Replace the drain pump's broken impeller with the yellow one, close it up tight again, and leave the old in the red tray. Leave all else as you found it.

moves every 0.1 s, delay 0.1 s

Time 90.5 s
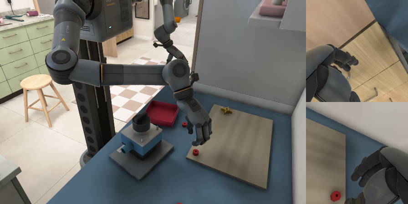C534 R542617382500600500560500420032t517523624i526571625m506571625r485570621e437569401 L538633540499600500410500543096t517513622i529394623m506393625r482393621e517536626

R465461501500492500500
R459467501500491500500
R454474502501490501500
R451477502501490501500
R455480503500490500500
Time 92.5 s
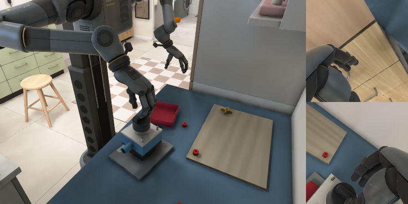C534 R498595385500600500583500444031t517523624i526570625m506571625r485570621e387543406 L538633540500600500410500543096t517513622i529394623m506393625r482393621e517537626

R499516499t500502500i500498500m500499500
R500514500t500505499i500497499m500498499
R500508500t500499500i500501500m500499500
R500502500i500501500
hold
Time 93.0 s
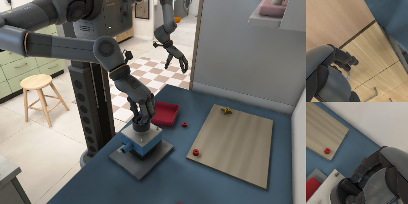C534 R498601385500600500583500444025t517527623i525567624m506568624r485568621e387545406 L538633540500600500410500543096t517513622i529394623m506393625r482393621e517537626

hold
Rt500503500i500496500m500496500r500495500
hold
Rt500503500i500496500m500496500r500495500
Rt500503500i500496500m500496500r500495500
Ri500496500m500496500r500495500
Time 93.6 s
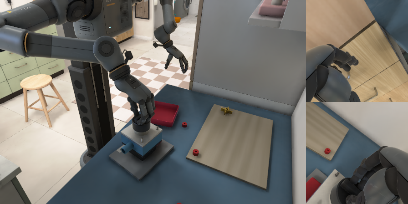C534 R498601385500600500583500444019t517529623i525564624m506564624r486563621e387545407 L538633540500600500410500543096t517513622i529394623m506393625r482393621e517537626

Rt500503500i500496500m500496500r500495500
Rt500503500i500496500m500496500r500495500
Rt500503500i500501500m500496500r500495500
Rt500503500i500501500m500496500r500495500
Rt500501500m500500501r500499500
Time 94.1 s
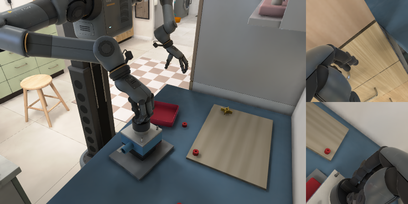C534 R498601385500600500583500444011t517532623i525561625m506558625r487556621e387545406 L538633540500600500410499543096t517513622i529394623m506393625r482393621e517537626

Rt501507498i499494499m500499499r500498499
Rt501515495i499489497m500496498r500496498
Rt502521492i499486495m500493496
Ri499488495
R499495500t502518494i499489496m500494498
R499486500t501514495i499492497m500496498r500497499
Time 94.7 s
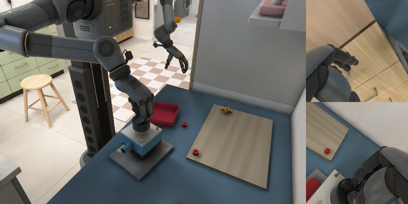C534 R498601385500600500583500444007t517535623i525558624m506557624r487555621e387545406 L538633540499600500410499543096t517513622i529394623m506393625r482393621e517537626

R500473500
R501460501t502516495i499491497m500495498
R501458498t502518494i499490497 L500500501
R501465491t502520493i499488496m500494498r500497499
R501480478t502521492i499487495m500494497r500496498e505493496
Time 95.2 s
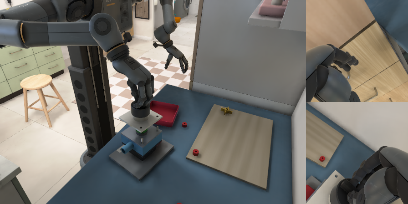C534 R498585384500600500583500444007t517535623i525559625m506557624r487555621e387543406 L538633540500600500410500543096t517513622i529394623m506393625r482393621e517536626

R501496465e507492495
R501509457e509493494
R501519454e511493493
R501523454e512493493
R501524455r500498499e515495492
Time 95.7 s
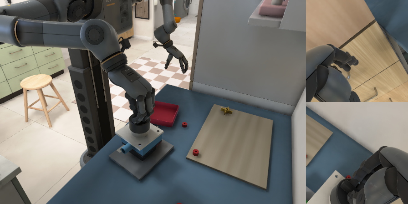C534 R498587363499600501583501444007t517535623i525558625m506557624r487554621e391539404 L538633540499600500410499543096t517513622i529394623m506393625r482393621e517536626

R501525456499500499500e516499492
R501526456e518507492
R501528458
R501533461
R501541468
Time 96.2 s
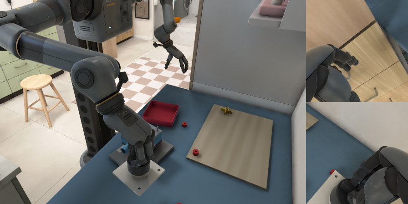C534 R499602340500600501583500445007t517535623i525558625m506557624r487555621e400541399 L538633540500600500410500543096t517513622i529394623m506393625r482393621e517536626

R501545476
R501544485
R500540493
R500530498
R500520501
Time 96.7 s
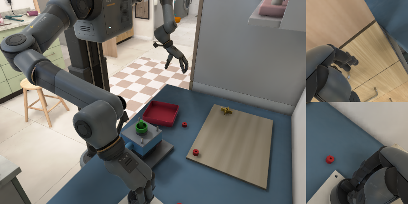C534 R499624330500600501583500445007t517535623i525558625m506557624r487555621e410556398 L538633540500600500410499543096t517513622i529394623m506393625r482393621e517536626

R501509501
R500503501
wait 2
R499500500t501516494i499491496m500495498r500498499
Rt500505498i500497499m500498499r500499500
Rt500499500i500501500m500501500r500501500
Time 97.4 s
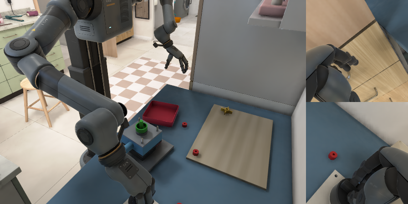C534 R499627330500600500583500445007t517535623i525559624m506557624r487555621e412559399 L538633540499600500410500543096t517513622i529394623m506393625r482393621e517536626

Rt500499500i500501500m500501500
Rt500499500i500502500m500502500r500502500
R500499500t500498500i500502500m500503500r500503500
R500493500t500494500i501506500m500507500r499508500
R500485501t500492500i501507500m500508500r499511500
R500472505500501500500t500495500 L500500500
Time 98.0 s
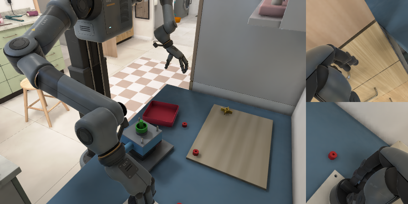C534 R499626330500600500583500445015t517530623i525563625m506562624r486559621e411559399 L538633540499600500410499543096t517513622i529394623m506393625r482393621e517536626

R500461512
R500459524500501500500
R499464536501502500500m500501500
R499473546501502500500
R499481552500502500500
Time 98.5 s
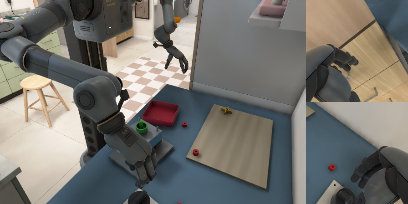C534 R499608340500600500582500443026t517525623i525568625m506568624r486568621e402547399 L538633540499600500410499543096t517513622i529394623m506393625r482393621e517537626

R499489553500502500500
R499491555501502500500
R499492555501503501500
R499493552
R499494545500502500500e490502506
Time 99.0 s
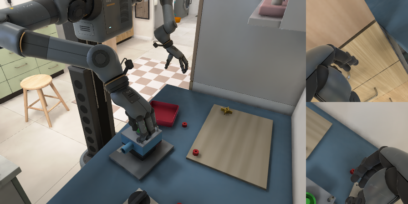C534 R498601369500600500579500439027t517525623i525568625m506568624r486568621e391541404 L538633540499600500410499543096t517513622i529394623m506393625r482393621e517537626

R499496535501502500500
R499501521
R499505509
hold
R500501500500500500500
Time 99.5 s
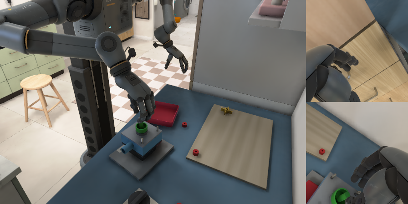C534 R498600385500600500578500437027t517525623i525568625m506568624r486568621e388543406 L538633541500600500410500543096t517513622i529394623m506393625r482393621e517537626

hold
hold
hold
R501500500e501515502
Re499530506
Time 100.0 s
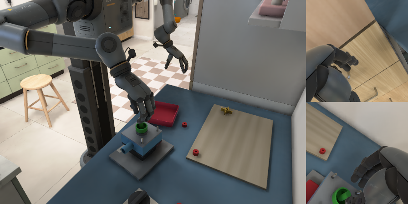C534 R498600385500600500578500437027t517525623i525568625m506568624r486568621e388543406 L538633540500600500410500543096t517513622i529394623m506393625r482393621e517537626

R500501500e501537509
Re501538511
Re504538512
Re507536512
R500500501e506525509
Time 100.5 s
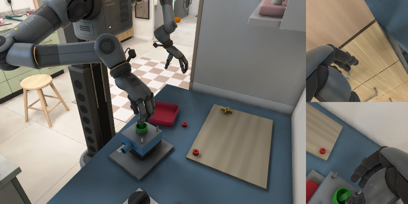C534 R498600385500600500578500437027t517525623i525568625m506568624r486568621e388561411 L538633540500600500410500543096t517513622i529394623m506393625r482393621e517537626

Re503510504
hold
hold
R499509499i500499500m500499500r500499500
R499517498501500501500t500502500
